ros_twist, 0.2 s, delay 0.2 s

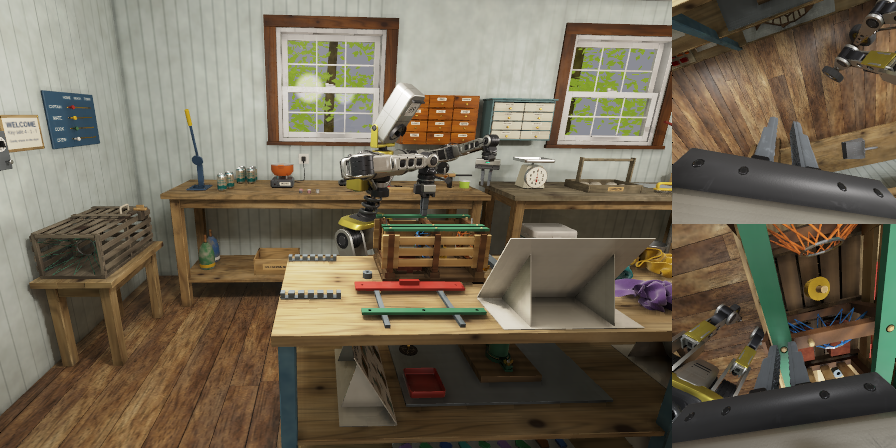R 374 -129 1038, 0 0 -100, 76 -65 0, 13. L 360 430 1092, 0 0 -100, -94 -33 0, 19. Base. Camera 1167 -1369 1403, -70 66 -28, 69 73 1

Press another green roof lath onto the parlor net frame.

right_twist: {linear: {x: 0.000, y: 0.000, z: -0.010}, angular: {x: 0.00, y: 0.00, z: 0.00}}
right_gripper: {position: 0.013}
left_twist: {linear: {x: 0.000, y: 0.000, z: 0.000}, angular: {x: 0.00, y: 0.00, z: 0.00}}
left_gripper: {position: 0.019}
cmd_vel: {linear: {x: 0.000, y: 0.000}, angular: {z: 0.00}}
